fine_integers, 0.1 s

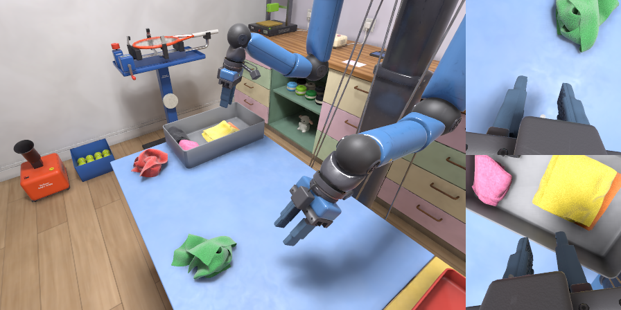R 409 -321 192, 22 -9 -97, -82 -56 -13, 29. L 575 178 126, 53 -17 -83, -31 -95 0, 38. Base. Camera 850 402 607, -42 -66 -62, -83 56 -3
40860,-32067,19183,-27279,14589,-3617,2920,57512,17827,12556,28880,-4588,8722,3786,0,0,0

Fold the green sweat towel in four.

41814,-30993,19784,-28418,12926,-4466,2920,58533,16036,11826,29051,-4086,8647,3936,-4,-4,1
